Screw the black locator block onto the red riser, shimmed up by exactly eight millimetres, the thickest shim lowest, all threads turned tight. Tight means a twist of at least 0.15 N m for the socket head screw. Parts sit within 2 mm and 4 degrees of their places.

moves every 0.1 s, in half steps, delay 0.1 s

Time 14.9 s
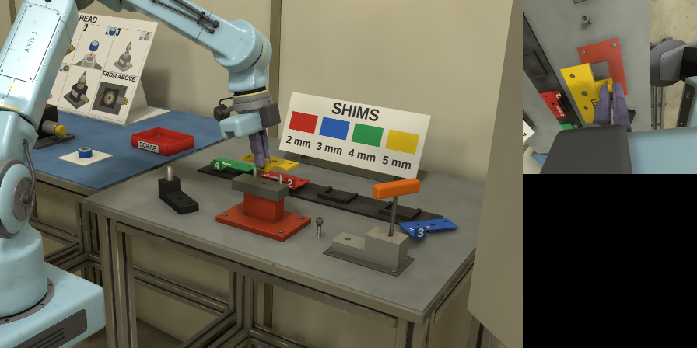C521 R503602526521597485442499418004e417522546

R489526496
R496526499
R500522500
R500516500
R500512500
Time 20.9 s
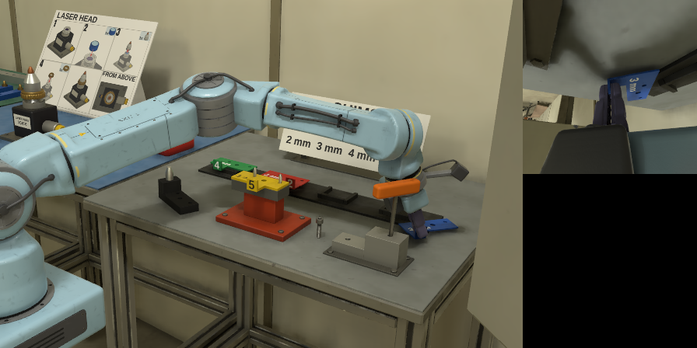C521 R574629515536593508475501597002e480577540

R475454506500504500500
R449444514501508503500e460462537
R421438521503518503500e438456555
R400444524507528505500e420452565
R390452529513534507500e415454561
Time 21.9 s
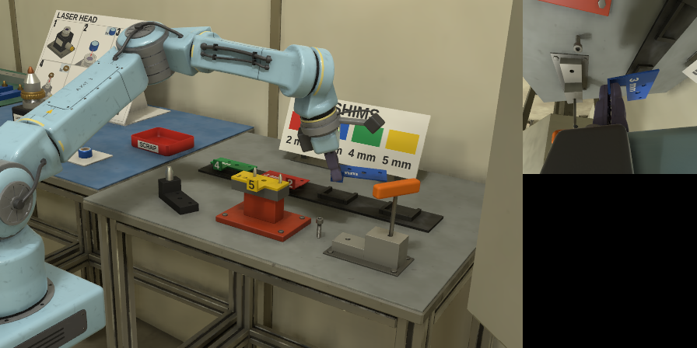C521 R533605525532594508519485597002e447558562

R388478522485542505500e394534560
R391480521478538503500
R398484519477530498500
R407490516478522496500
R433502510485514499500
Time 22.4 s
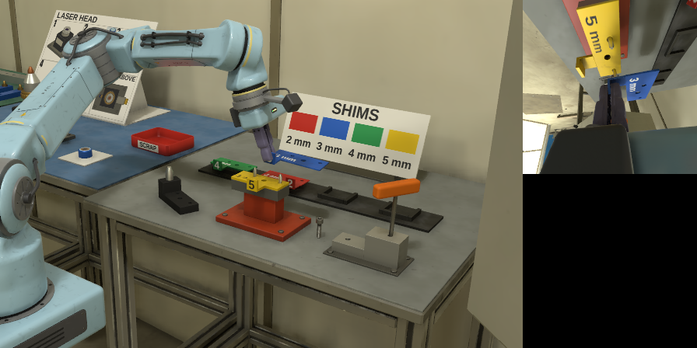C521 R504599531530594486553496585002e418566576

R462512506494506500500
R485510501
hold
hold
hold
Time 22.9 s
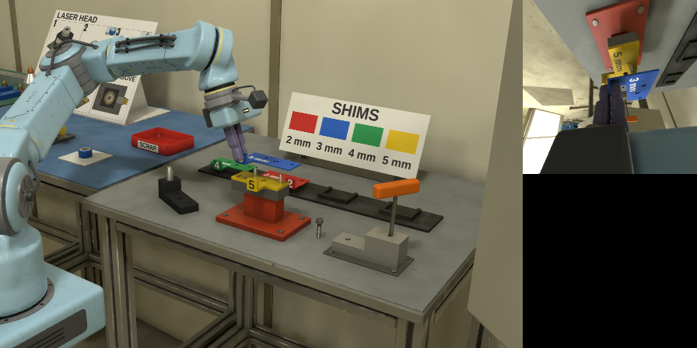C521 R494601532530593477558501581002e408572579

R486502497
R474506495
R473514497499500497500
R482520498
R490522499
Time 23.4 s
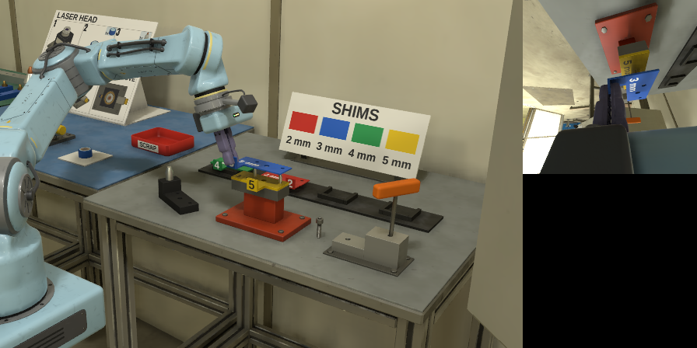C521 R489603531531592477558501581002e404573580

R497522497
R500520500
R498518499
R498512499
R498510499
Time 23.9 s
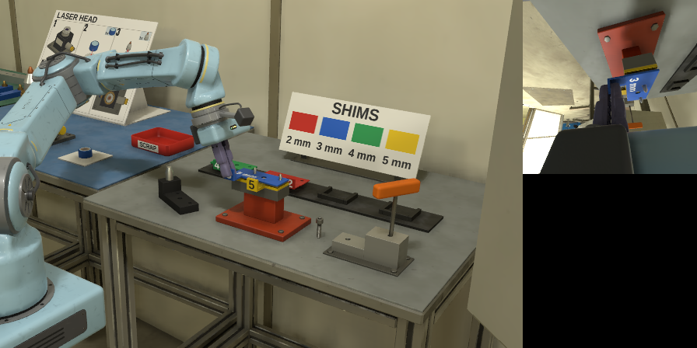C521 R488608531531592477558501582002e403578581

hold
hold
R500500500500500500500
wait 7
R500500500500500500510
R500500500500500500507
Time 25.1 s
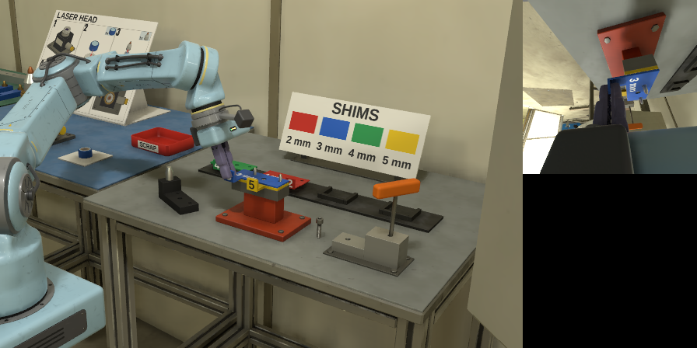C521 R488609531531592478558500582002e403579581

hold
hold
R498498499
R493490502499500502500
R487478506499498502500
R483470513501492504500
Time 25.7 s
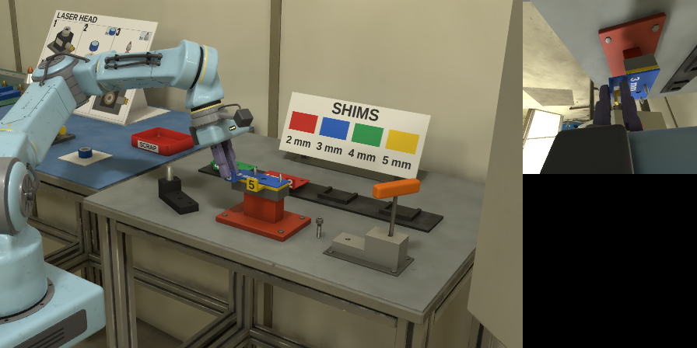C521 R488608531531592477558501582013e402578581

R478470520501482509540
R477484528501460515540
R475500534502436520538
R478508533503422522500
R479510529502416520500
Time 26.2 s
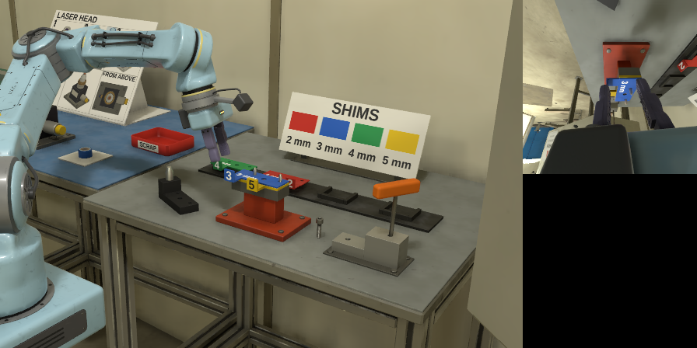C521 R482603537526596487530505595042e395563576

R482508526501412515500
R482508526502412511500
R484510522501412509500
R484510522501408504500
R484508522503410503500
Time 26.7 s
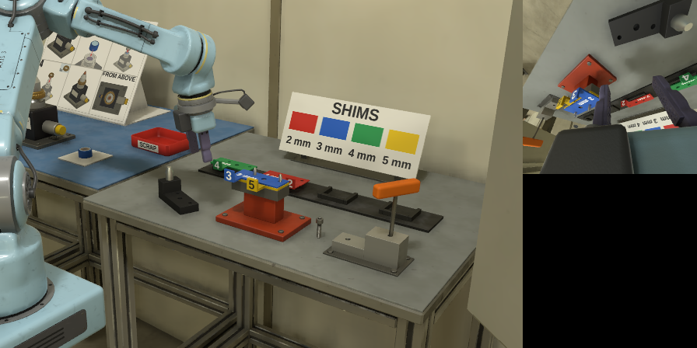C521 R477606544514599504448504586055e393539563

R484508522503410503500
R484510522503410503500
R483510524508410503500
R483510524512410502500
R481512523516416503500
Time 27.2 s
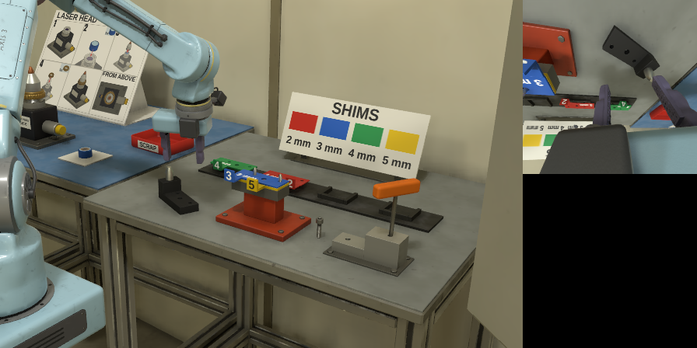C521 R472609551500599516400499506055e402518544

R480514527518424504500
R481516525518434502500
R484518520514456503500
R488518515508478503500
R495512509504492501500
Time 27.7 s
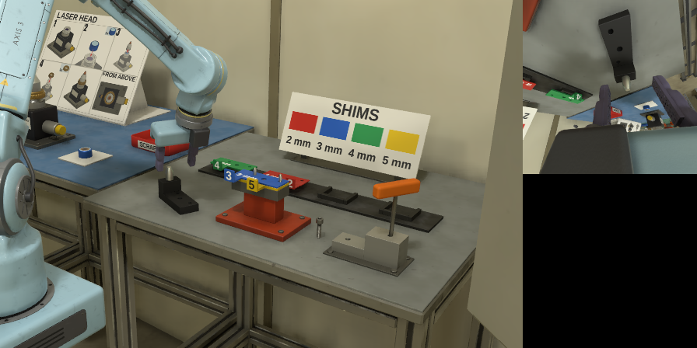C521 R467613557485596525413499451055e411514537

hold
R501500498500500500500
hold
R500504500
R499514502
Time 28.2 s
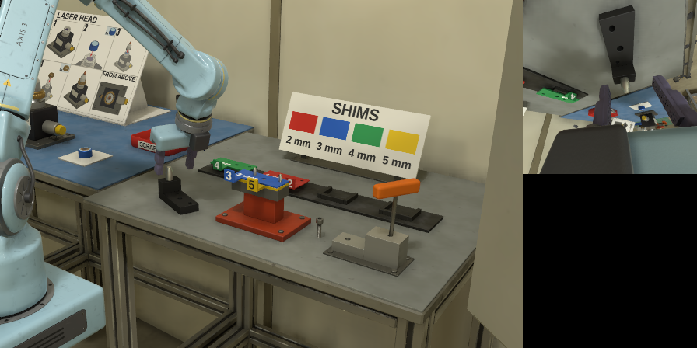C521 R466615558483595526415499448055e412515538

R496526505498502499500
R495538509
R492542510498500499500
R495538509
R495532509
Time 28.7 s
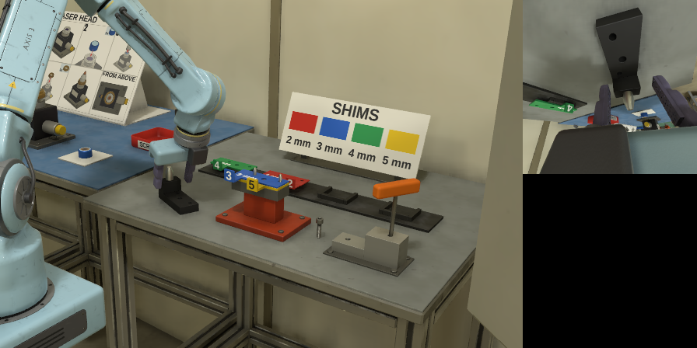C521 R465624560484595525414499448055e413519543

R495528507
R496522505
R495516502
R493512502
hold
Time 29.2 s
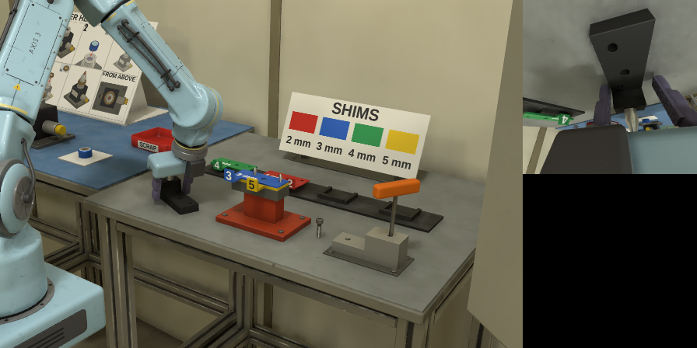C521 R464630561484595525414499449055e415523547

R500502500
R500500500500500500460
R500500500500502500460
R500500500500500500460
R500500500500500500460
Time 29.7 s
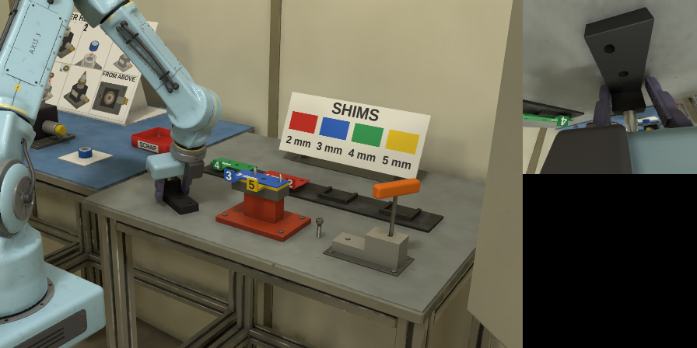C521 R463631561484595525414499449040e415523548

R500500500500500500490
R500500500500500500490
R500500500500500500490
hold
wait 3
R500486500
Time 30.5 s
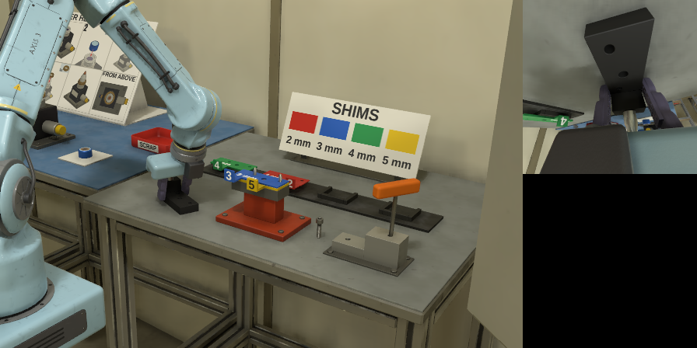C521 R463631561484595525414499449040e415523548

R503468499499500497500
R513442494497498490500e468470472
R524416487496494482500e457462459
R540404478495488466500
R557402471493482455500
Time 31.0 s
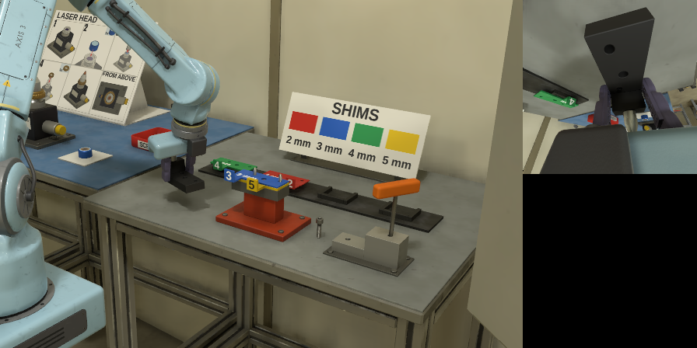C521 R467617559494597523416507446040e409517542

R570408465492476463500
R575418461491472478500
R576440459493472502500e549500492
R566460462496474522500e577522521
R563480465499478532500e595536531
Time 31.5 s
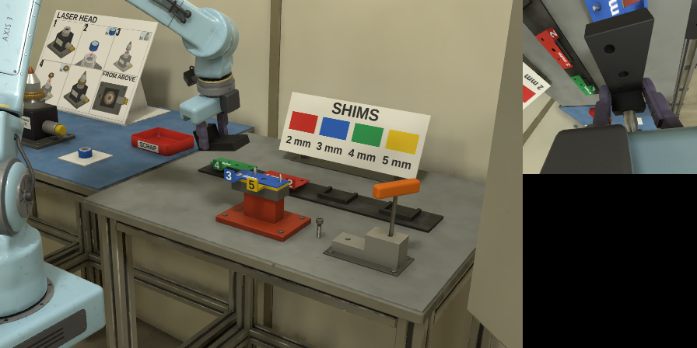C521 R486596550505598518434517427040e408510531

R560496462500482536500e608550536
R557512465501484534500e611556529
R542524477500490523500e583540510
R522524486500496511500e547522500
R506512496e519508500
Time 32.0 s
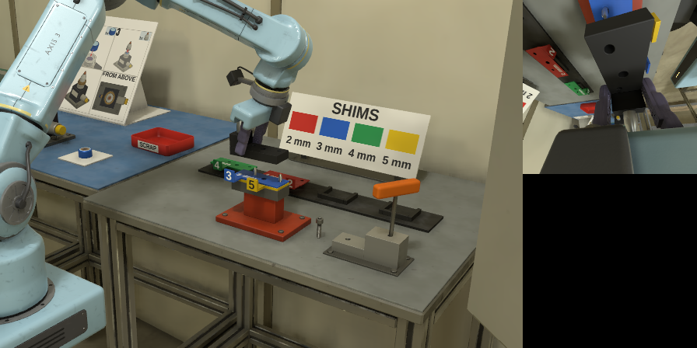C521 R500599542476596517442500418040e434522538

Re504502501
hold
R501496498
R501500498
R498510499497500503500
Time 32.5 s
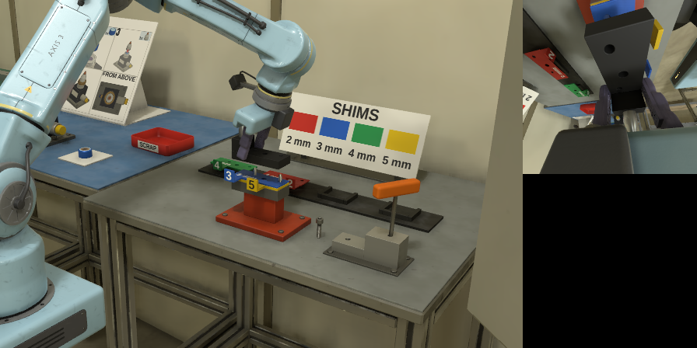C521 R500601541475595517443500418040e437523538

R498518499
R500522500
R501520498497500501500
R500518500
R499514497
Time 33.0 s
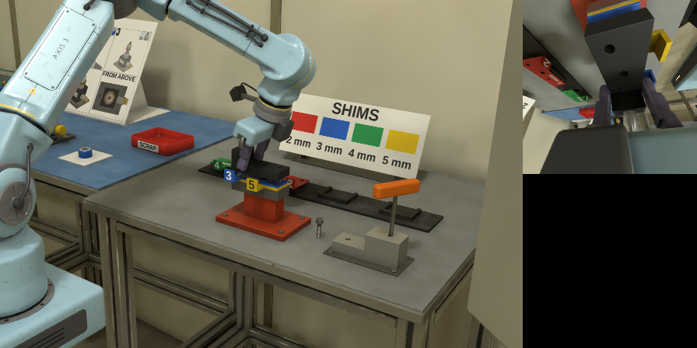C521 R500607542474595515443497418040e438525540

R499510497
R499506497
R499502497
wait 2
R500496500
hold
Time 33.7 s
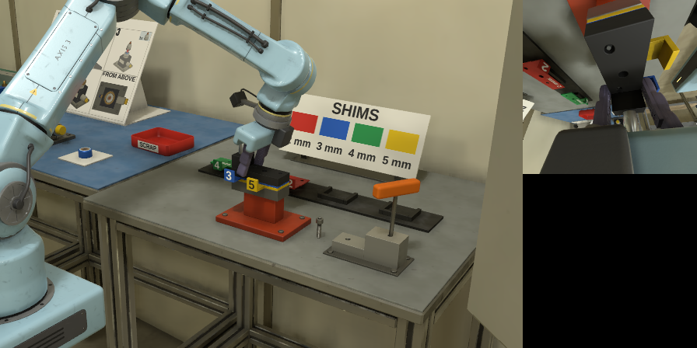C521 R500609542474595516443498418040e439527541

R500496500500500500500
hold
R500500500500500500510
R500500500500500500507
hold
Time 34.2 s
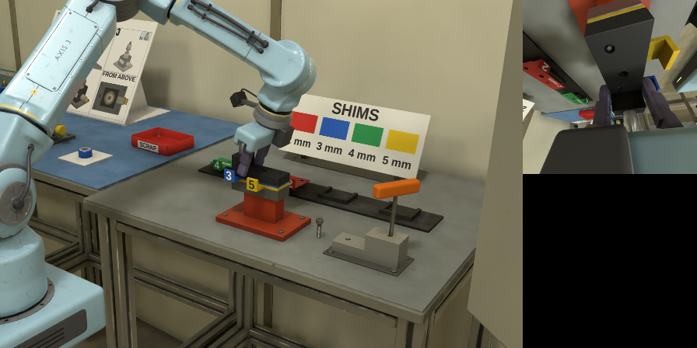C521 R500609542474595516443498418040e439527541

hold
hold
R503494499
R505484498
R511464493
R519448490498500499477
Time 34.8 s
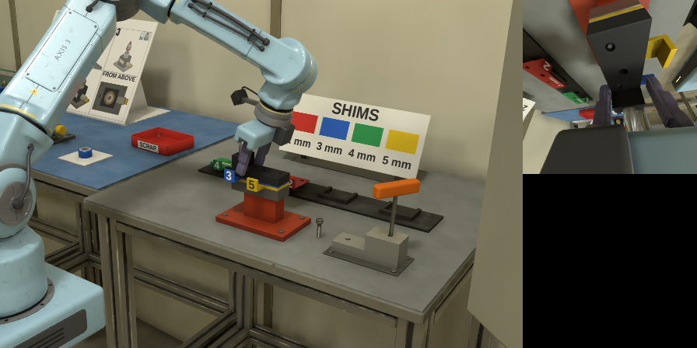C521 R501607541474595516443498418047e439526541

R531454479497504490500
R545474469495508477500
R560494457491514465500
R570510451489520458500e494518528
R572526445488524468500
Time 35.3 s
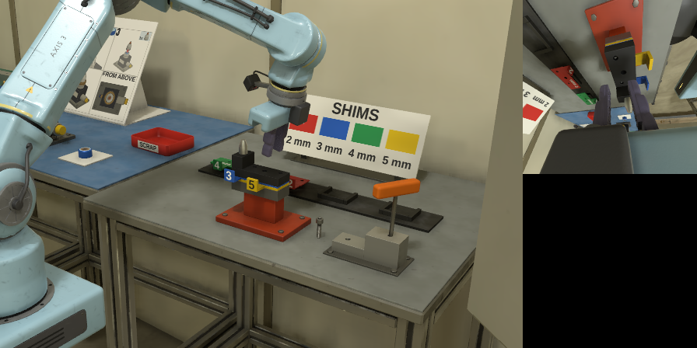C521 R511598534490599513438504422024e439524538

R569540442486528486500
R562550444487524502500
R547554457488518511500
R530548470490510509500
R515536486494504504500
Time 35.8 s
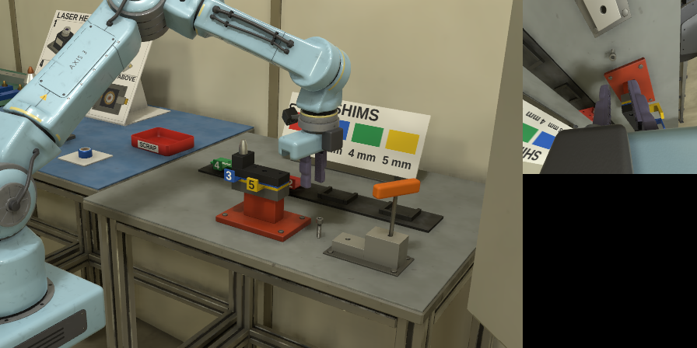C521 R528609520502600501424502436024e452536542

R505518493497502501500
hold
hold
hold
R499512502
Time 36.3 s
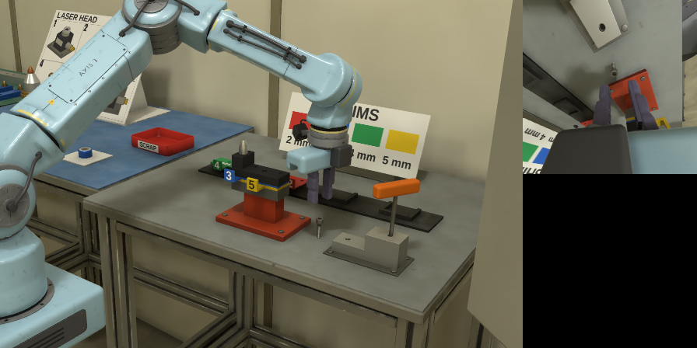C521 R531614518499600498422498437024e456540543

R499524504
R499532504502498501500
R499532502503498499500e507518509
R500528500
R499524502
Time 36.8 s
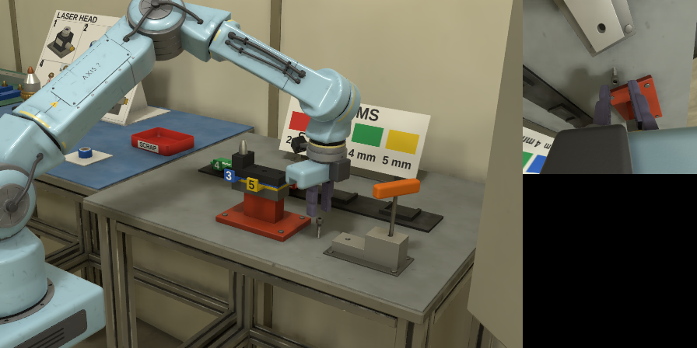C521 R530621519500600499423499436024e457543544

R499518497
R497514497
hold
R500502500
R500500500500500500476
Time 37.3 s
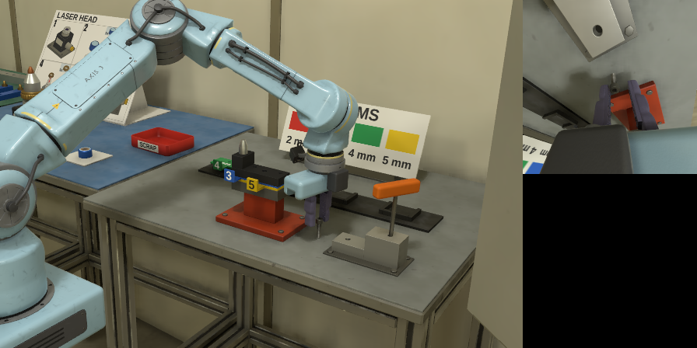C521 R530625519500600499423500436024e458545545

hold
hold
hold
hold
hold
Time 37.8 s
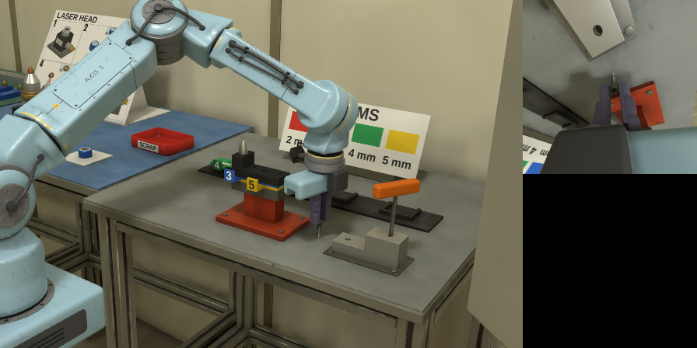C521 R530625518500600499423499436012e458545545

hold
hold
R500486500
R500470500500498500500
R494448504500486500500
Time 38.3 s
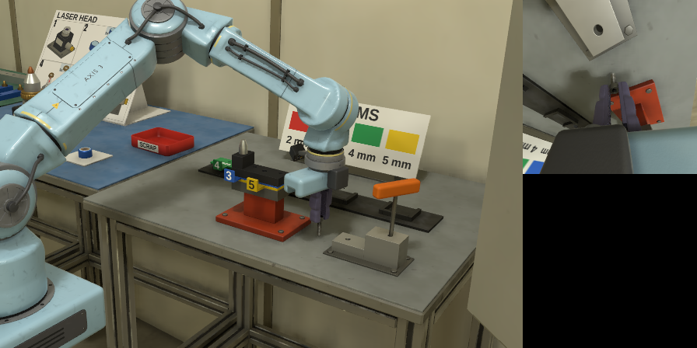C521 R530621519500600499423500436012e457544545

R487434508500470500500
R479426512498448499500
R476430515498432499500
R472436518498422499500e459440466
R471442517500418500500e459446466
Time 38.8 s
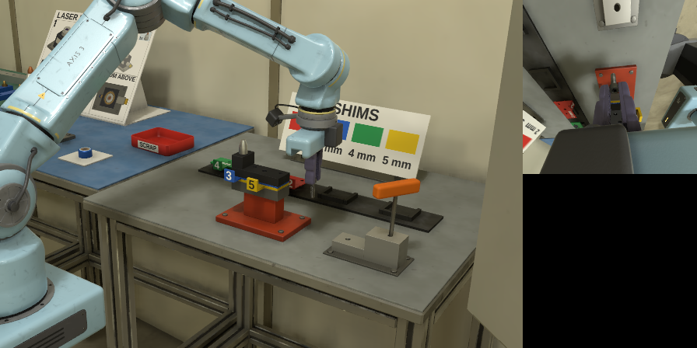C521 R525605521500600499458499409012e450531538

R467450520500418500500
R462454523498418499500
R454460528498420499500
R449470531497422501500
R444490533497432501500
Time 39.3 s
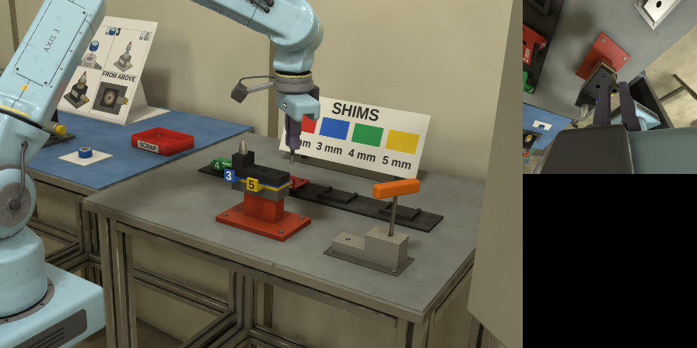C521 R513591529501600498542498409012e435514526

R443510535500446500500
R459524526500466500500
R476526513500486500500
R492518506500496500500
hold
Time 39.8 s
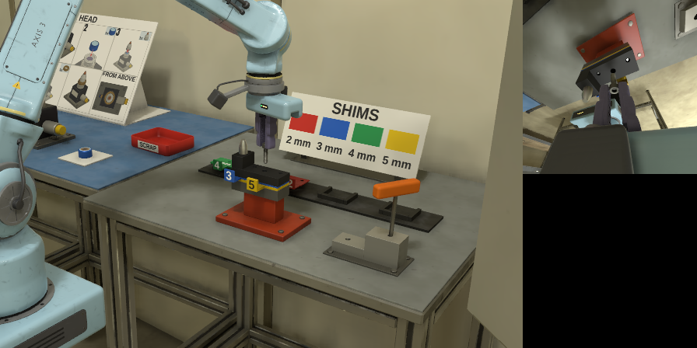C521 R504596534501600498566498425012e430511523

R500500500
hold
hold
R501504498
R501508496497500501500
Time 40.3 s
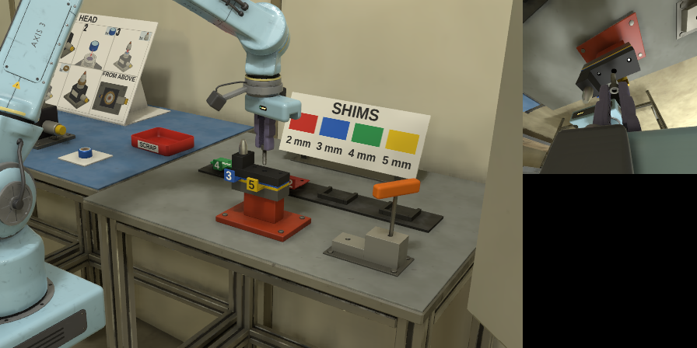C521 R503596534501600498566498425012e429511523

R501510498
R500510500
R498512499
R500512500
R500512500
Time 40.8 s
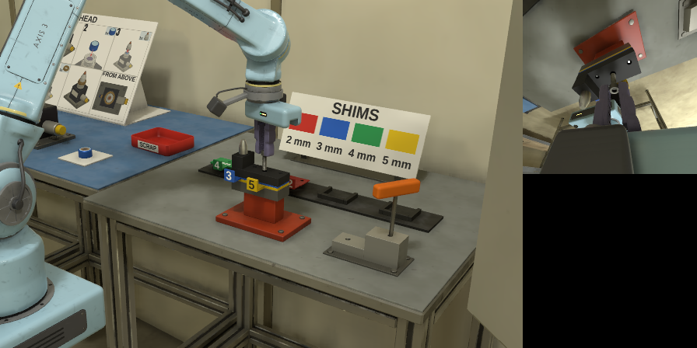C521 R503599534500600497566497425012e430512525

R500510500e500506511
R500510500
R500512500
R500512500
R500510500
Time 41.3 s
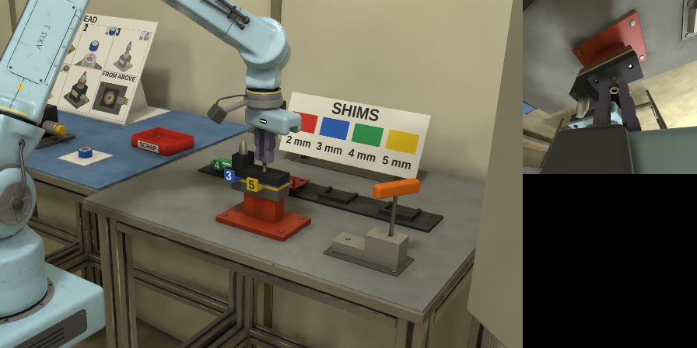C521 R503603534500600497566497425012e431513527

R500510500
R500512500
R500512500
R500508500
R499504497
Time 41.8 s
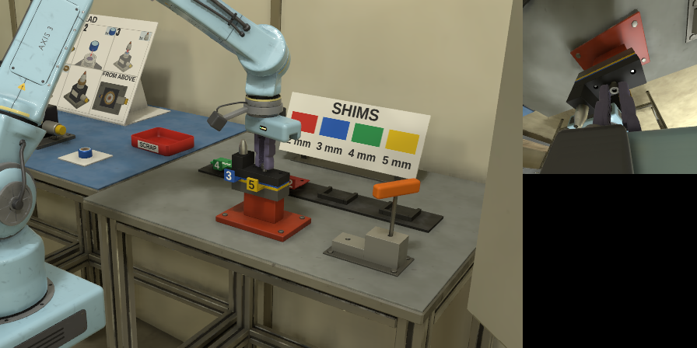C521 R503605534500600497566497425012e432514528

hold
R500500500
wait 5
R501500498501546498500
R503500499501594498500
R504500499500612500500e490528552
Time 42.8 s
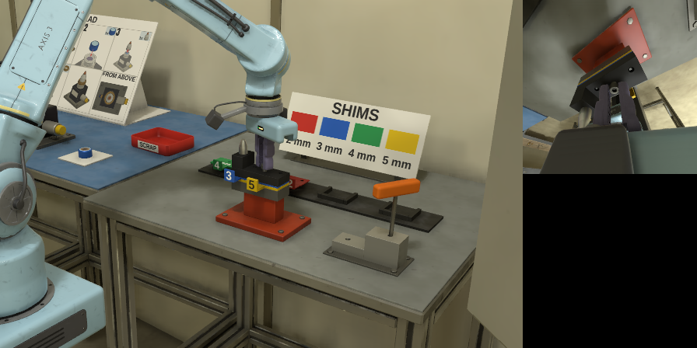C521 R504605534501600497546497411012e432514529

R505500498500616500500
R505500498501618498500
R506500496501618498500e491544561
R505500493501618498500
R503500492501618498500
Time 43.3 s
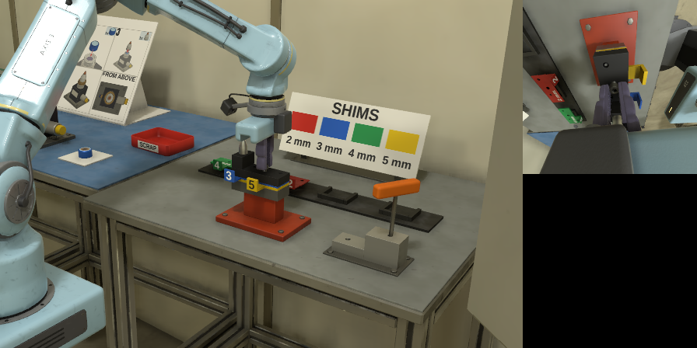C521 R505605534501600497442498419012e429524543

R503500492501616498500e500558559
R501500490500616500500e503564558
R500500489501618498500e504566554
R498500489501618498500e506568549
R497500490501618498500e509572546
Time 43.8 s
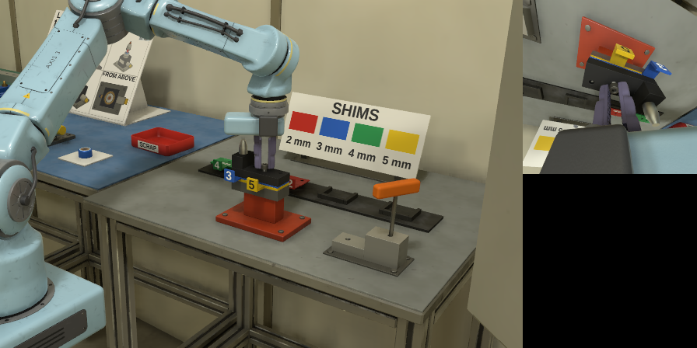C521 R506605533500600497404501527012e429543561

R495500490499618497500
R494500492499616497500
R494500492499618497500
R494500494501616498500
R494500494501604498511e515570522
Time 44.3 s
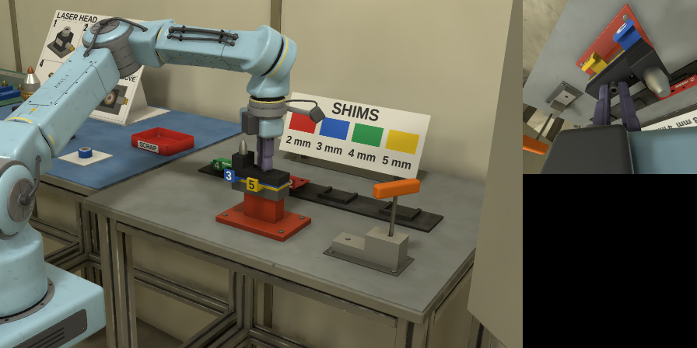C521 R504605532500600497481503598012e433562570

R496500494499564497500
R498500495498516499500
R504500495500456500500
R508500494499408502500
R510500497499388502500
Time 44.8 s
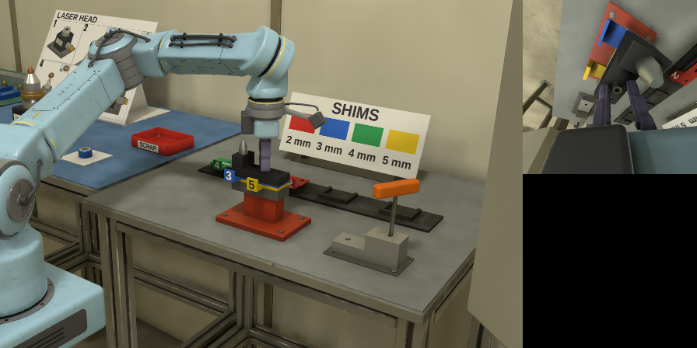C521 R504605530501600497484503599023e434565571

R509500503499384502500
R507498509500384500500
R505498510502384501500e490432463
R504498512502386501500e493436459
R502500511502384501500e494436456
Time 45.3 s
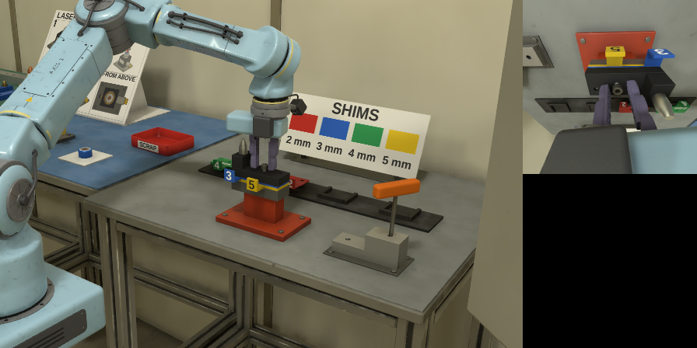C521 R507605532500600498402501519023e431542560

R499500510500384500500
R497498509498386499500
R494498511498384499500
R493500508500386500500
R492500506500386500500e502456448
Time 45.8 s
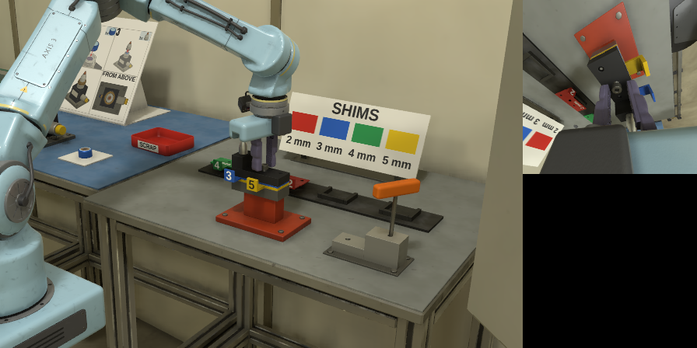C521 R506605535500600499432499427023e430528548

R490498503498386499500
R489498502498386499500
R490498499500386500500
R491500497500384500500
R489500494498386499500e505476455
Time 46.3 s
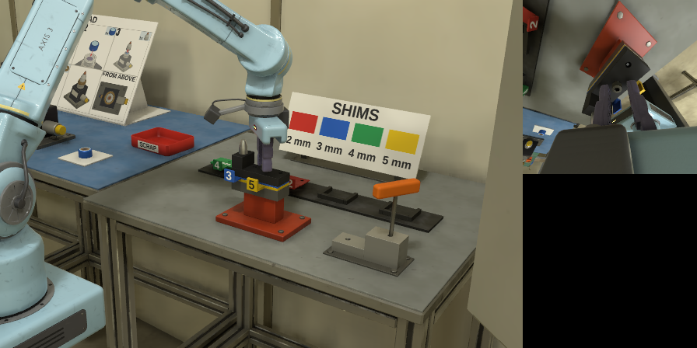C521 R504605535500600499535499406023e431516532

R490498492498386499500e505480457
R493498491500388500500e507482456
R497498490500388500500
R497500490500390500500
R500500489500390500500
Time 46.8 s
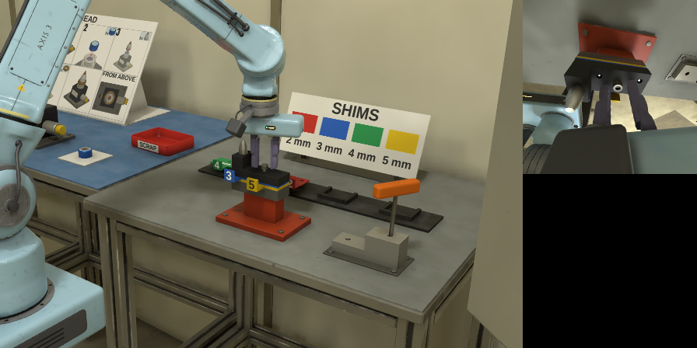C521 R502605533500600498600500498023e434510517

R502498488500390500495
R505498491500388500500
R506500494500390500500
R506498496500390500500e512498479
R507498498500392500500
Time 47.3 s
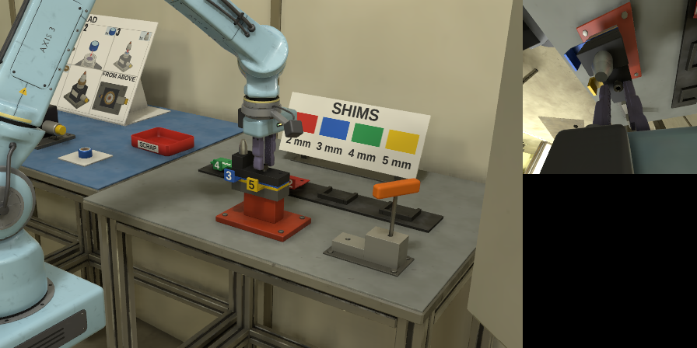C521 R503605531500600498551501586018e438508509

R504500499500422500500
R503500499500466500500
R500500500500492500500
hold
R500500500500502500482
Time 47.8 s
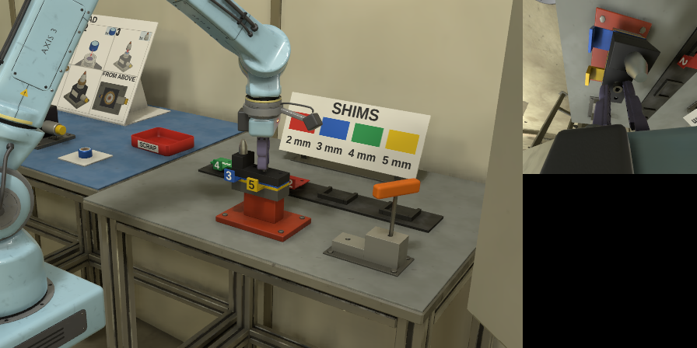C521 R504605530501600498517501599018e439508507

R503502503
R507504505
R504504499499522502500e508502496
R501504498500556500500
R501504498500580500500
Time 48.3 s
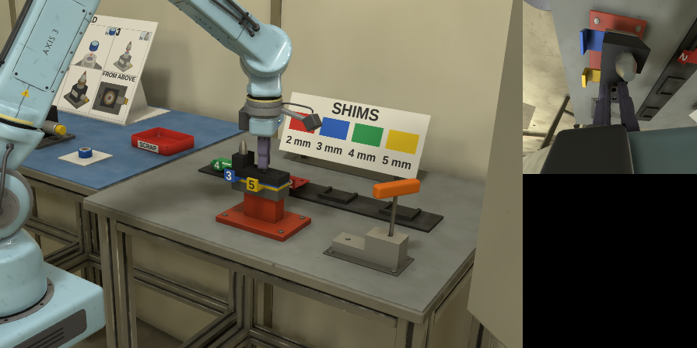C521 R504605532500600499529501596011e440509507

R498504499500596500500
R498504499500606500500
R500504500500612500500
R500504500500612500500
R500504500500612500500e487508538
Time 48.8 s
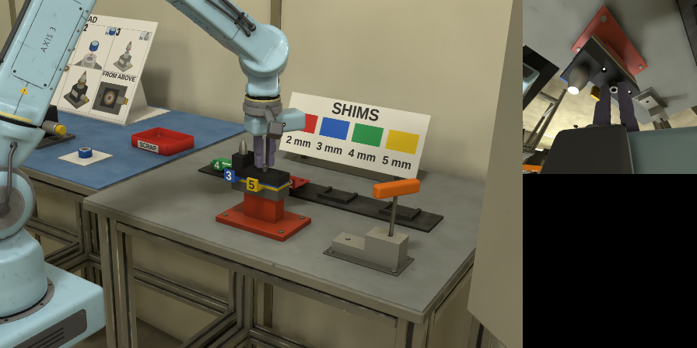C521 R503605533500600499595500532010e438509512

R500504500499614502500
R500504500499612502500
R502504501499616502500
R502504501499620502500
R502504501499618502500e488520551
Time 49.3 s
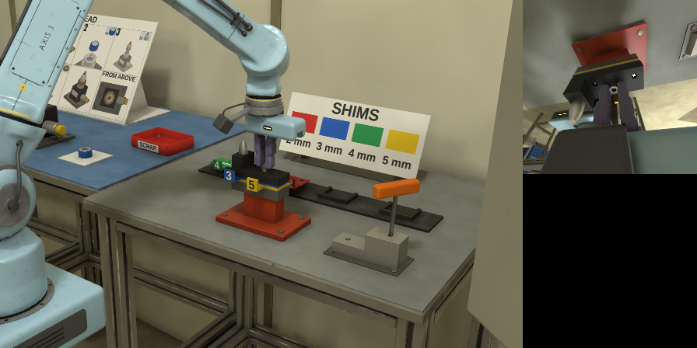C521 R504605534501600499573499432010e434511521

R503506499499618502500
R503506499499618502500
R504506499501618503500
R505506498501620503500e494538559
R503506497501618503500
